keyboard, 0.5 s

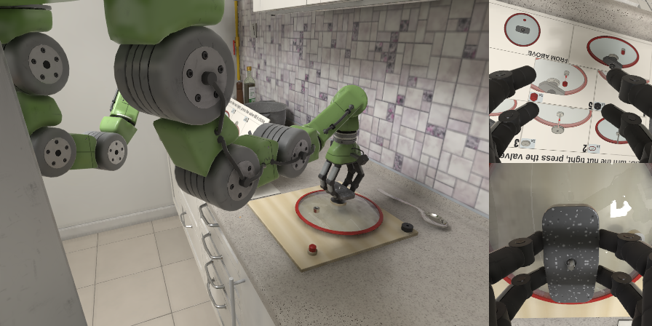R 263 442 819, 0 100 0, -93 0 -37, 37, tips 18 -26 146, 18 27 146, -18 27 146, -18 -26 146. L -198 296 1046, 39 88 27, -58 0 82, 60, tips 18 38 146, 18 -38 146, -18 -38 146, -18 38 146. Base. Camera 1429, -1 39 92, 100 3 0

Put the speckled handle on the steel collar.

R> f4 x13 thumb 0 -27 12 index 0 38 23 middle 0 38 23 ring 0 -37 23
